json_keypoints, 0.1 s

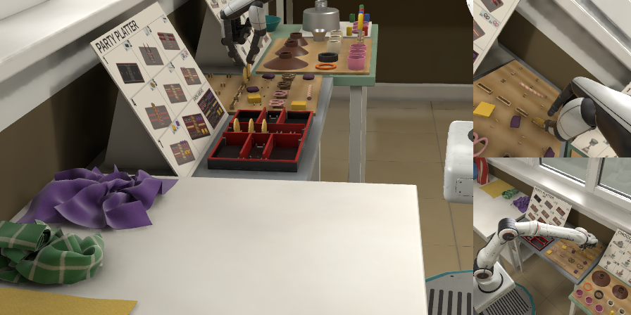R 704 -266 813, 0 0 -100, 99 14 0, 1, tips 21 50 176, 23 83 178, 9 61 105, -14 57 94, -30 55 85. Base. Camera 168 1582 1266, 27 -89 -35, -96 -28 -4
{"arm": {"points": [703.8, -266.3, 932.9, 693.5, -267.9, 812.9, 714.2, -265.0, 812.9], "thumb": [21.2, 50.0, 176.3], "index": [22.6, 82.7, 178.5], "middle": [8.8, 61.5, 105.3], "ring": [-13.8, 57.2, 93.8], "little": [-29.9, 55.1, 84.7]}, "base": [0.0, 0.0, 0.000]}

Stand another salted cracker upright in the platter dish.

{"arm": {"points": [703.8, -265.2, 932.9, 693.5, -266.9, 812.9, 714.4, -263.9, 813.0], "thumb": [21.3, 49.8, 176.3], "index": [23.0, 82.3, 178.6], "middle": [8.6, 61.4, 105.0], "ring": [-13.8, 57.0, 93.5], "little": [-29.5, 55.1, 84.9]}}
